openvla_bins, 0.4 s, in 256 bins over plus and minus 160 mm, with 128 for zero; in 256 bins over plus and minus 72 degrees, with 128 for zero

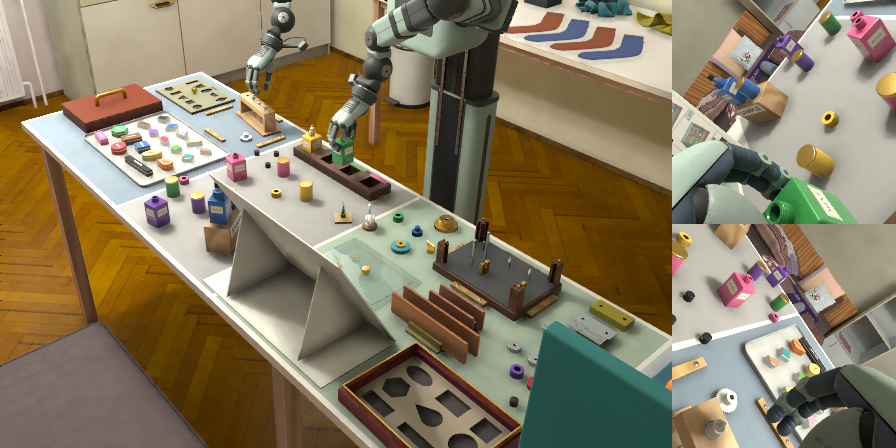R -214 -385 2050, -7 86 50, -63 35 -69, 27, tips 12 20 105, 20 59 105, 6 59 105, -8 34 55. L 17 -197 1774, -2 84 54, 75 -35 56, 34, tips 13 -15 105, 20 -61 105, 6 -61 105, -8 -36 47. Base. Camera 942, 0 -83 -56

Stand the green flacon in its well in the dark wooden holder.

114 111 163 127 134 132 86 128 128 128 128 128 128 128 128 128 128 128 128 140 133 161 128 132 130 61 128 128 128 128 128 128 128 128 128 128 128 128 128 128 128
